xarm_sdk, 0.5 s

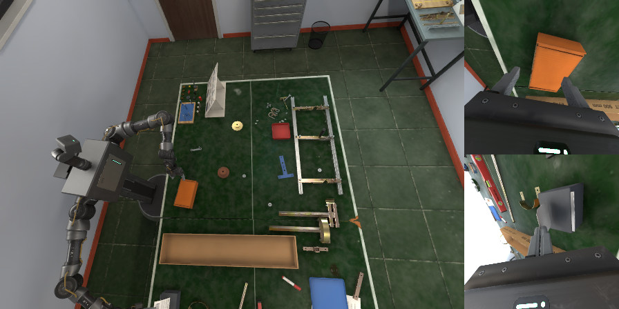R 533 -751 177, 70 10 -70, -70 -10 -71, 0. L 464 82 164, 4 -34 -94, 100 -1 5, 85. Base. Camera 1088 -205 1584, -15 35 -93, 98 16 -10
right.set_servo_cartesian([533.3, -751.1, 176.7, -134.8, 0.0, -82.1])
right.set_gripper_position(1)
left.set_servo_cartesian([463.8, 82.3, 163.6, 177.1, 19.9, 88.2])
left.set_gripper_position(654)
base.move(0.0, 0.0, 0.0)

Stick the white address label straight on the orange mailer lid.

right.set_servo_cartesian([533.6, -751.1, 208.0, -134.8, 0.0, -82.0])
right.set_gripper_position(0)
left.set_servo_cartesian([463.4, 82.5, 163.8, 177.1, 20.0, 88.2])
left.set_gripper_position(649)
